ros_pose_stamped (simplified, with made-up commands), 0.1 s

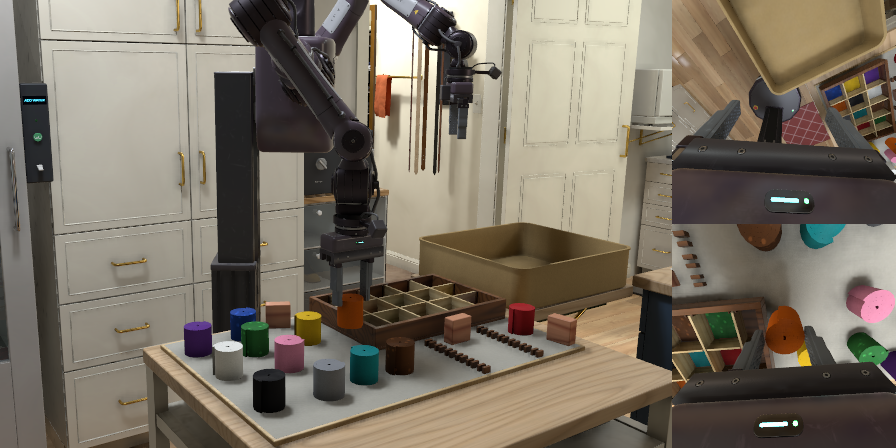R 164 -571 113, 0 0 -100, -84 -54 0, 51. L 441 -55 373, 0 0 -100, 0 -100 0, 110. Base. Camera 108 -1868 523, 2 98 -21, 100 -2 1
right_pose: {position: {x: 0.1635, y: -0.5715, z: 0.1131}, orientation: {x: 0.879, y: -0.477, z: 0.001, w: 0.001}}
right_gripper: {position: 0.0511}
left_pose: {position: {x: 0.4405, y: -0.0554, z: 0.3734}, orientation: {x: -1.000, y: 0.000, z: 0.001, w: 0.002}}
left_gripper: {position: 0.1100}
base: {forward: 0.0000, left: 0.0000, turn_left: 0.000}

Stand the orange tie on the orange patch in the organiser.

right_pose: {position: {x: 0.1875, y: -0.5336, z: 0.1324}, orientation: {x: 0.879, y: -0.477, z: -0.001, w: 0.001}}
right_gripper: {position: 0.0413}
left_pose: {position: {x: 0.4405, y: -0.0549, z: 0.3733}, orientation: {x: -1.000, y: 0.000, z: 0.001, w: 0.001}}
base: {forward: 0.0000, left: 0.0001, turn_left: 0.000}
